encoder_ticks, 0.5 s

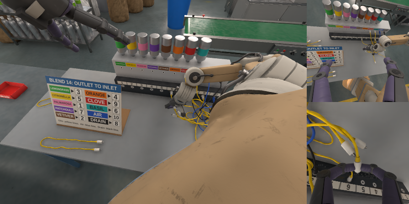R joints 11 68 -40 116 -60 -49 56, 290 -450 91, 29 -19 -94, 55 83 0, 8, tips 0 -13 129, 0 12 130. L joints 138 -10 -105 70 -36 42 -120, 365 -166 555, 11 -57 -82, -83 -51 25, 126, tips 0 75 146, 0 -74 147. Torso joints 662. Base. Head -45 52. Camera 67 -57 704, 43 -43 -79, -71 -71 0
2170,2825,1590,3363,1369,1493,2680,8,0,-13,129,0,12,130,3619,1931,854,2849,1644,2521,684,126,0,75,146,0,-74,147,662,0,0,2048,1536,2641

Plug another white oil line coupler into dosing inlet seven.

2201,2798,1618,3085,1424,1584,2674,0,0,5,117,0,-16,109,3620,1931,855,2850,1644,2521,684,126,0,75,146,0,-74,147,662,0,0,2048,1536,2641
